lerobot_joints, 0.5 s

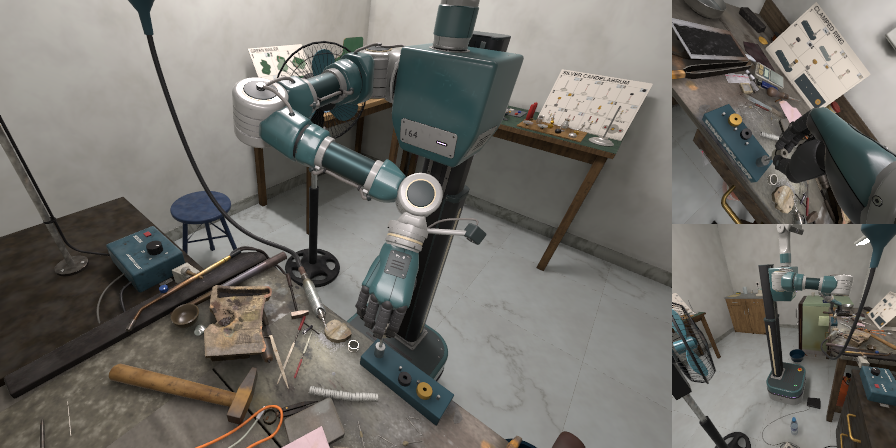R joints 85 4 -107 112 -143 80 -84, 422 175 909, 8 -2 -100, 93 37 7, 8, tips 15 35 123, 21 57 125, 4 60 126, -12 53 122, -28 55 109. Torso joints 713. Base. Camera 765 335 1371, -62 -53 -58, -68 74 5
{"j1.pos": 85.3, "j2.pos": 4.3, "j3.pos": -106.9, "j4.pos": 111.9, "j5.pos": -142.7, "j6.pos": 80.1, "j7.pos": -84.1, "grip.pos": 9, "thumb_x.pos": 14.9, "thumb_y.pos": 35.4, "thumb_z.pos": 123.5, "index_x.pos": 20.7, "index_y.pos": 57.2, "index_z.pos": 125.0, "middle_x.pos": 4.3, "middle_y.pos": 60.4, "middle_z.pos": 125.7, "ring_x.pos": -12.5, "ring_y.pos": 52.9, "ring_z.pos": 122.0, "little_x.pos": -27.9, "little_y.pos": 55.0, "little_z.pos": 109.4, "t1.pos": 712.9, "forward.pos": 0.0, "left.pos": 0.0, "turn_left.pos": 0.0}

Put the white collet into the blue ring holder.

{"j1.pos": 81.9, "j2.pos": 3.5, "j3.pos": -110.4, "j4.pos": 109.3, "j5.pos": -147.1, "j6.pos": 78.1, "j7.pos": -82.5, "grip.pos": 0, "thumb_x.pos": 15.8, "thumb_y.pos": 42.4, "thumb_z.pos": 121.3, "index_x.pos": 21.1, "index_y.pos": 53.8, "index_z.pos": 123.5, "middle_x.pos": 4.3, "middle_y.pos": 56.0, "middle_z.pos": 124.0, "ring_x.pos": -12.5, "ring_y.pos": 52.8, "ring_z.pos": 122.0, "little_x.pos": -27.7, "little_y.pos": 55.7, "little_z.pos": 109.4, "t1.pos": 713.0, "forward.pos": 0.1, "left.pos": 0.1, "turn_left.pos": 0.0}
